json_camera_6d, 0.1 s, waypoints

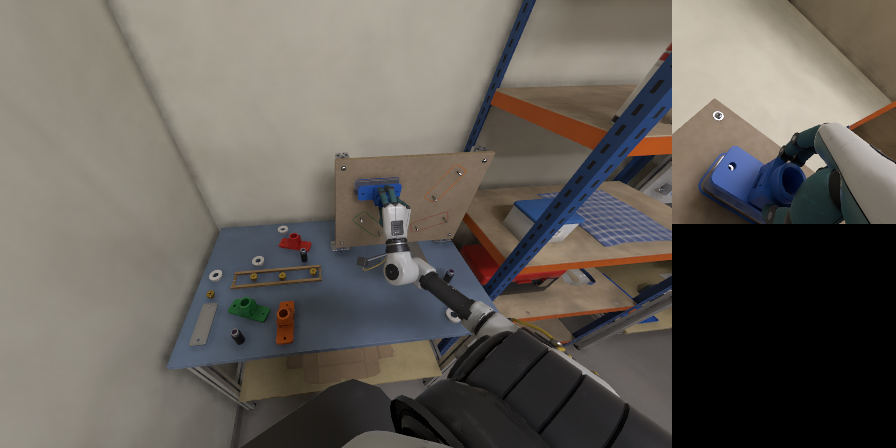R 140 -79 680, -10 -68 73, -1 -73 -68, 38, tips 16 20 124, 24 72 125, 5 73 125, -10 43 56, -22 42 51. Base. Head -30 42. Camera 1544, 0 -74 -67
{"arm": {"position": [0.140, -0.079, 0.680], "rotation": [-0.995, 0.075, -0.063, -0.012, -0.734, -0.679], "gripper": 0.038, "thumb": [0.016, 0.020, 0.124], "index": [0.024, 0.072, 0.125], "middle": [0.005, 0.073, 0.125], "ring": [-0.010, 0.043, 0.056], "little": [-0.022, 0.042, 0.051]}, "base": [0.000, 0.000, 0.000], "head": [-0.521, 0.732]}

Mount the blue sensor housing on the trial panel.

{"arm": {"position": [0.139, -0.081, 0.683], "rotation": [-0.995, 0.072, -0.076, -0.003, -0.742, -0.671], "gripper": 0.024, "thumb": [0.018, 0.054, 0.113], "index": [0.022, 0.055, 0.120], "middle": [0.005, 0.056, 0.120], "ring": [-0.010, 0.043, 0.056], "little": [-0.022, 0.042, 0.051]}, "base": [0.000, 0.000, 0.000], "head": [-0.505, 0.732]}
